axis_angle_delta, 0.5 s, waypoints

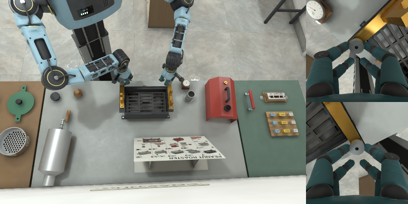R 311 9 962, 0 0 -100, -87 -50 0, 23, tips 18 -20 133, 19 20 133, -19 13 131, -19 -13 131. L 445 224 961, 0 0 -100, 25 -97 0, 23, tips 19 19 133, 19 -21 132, -19 -13 131, -19 14 131. Base. Camera 803 -208 2026, -25 25 -93, 55 83 8

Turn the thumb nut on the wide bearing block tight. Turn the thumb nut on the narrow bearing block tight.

right position: 2.1 -0.1 -0.1; rotation: 0.00 0.00 -1.00 68.2; gripper: 0.7; thumb: 0.1 1.9 -0.8; index: 0.0 -2.5 -1.2; middle: 0.0 -1.6 -0.9; ring: 0.0 1.7 -0.9
left position: 0.7 2.0 -0.1; rotation: 0.00 0.00 -1.00 68.2; gripper: 0.7; thumb: 0.0 -1.8 -0.9; index: 0.0 2.6 -1.2; middle: 0.0 1.7 -0.9; ring: 0.0 -1.7 -0.9
base: 0.0 0.0 0.0
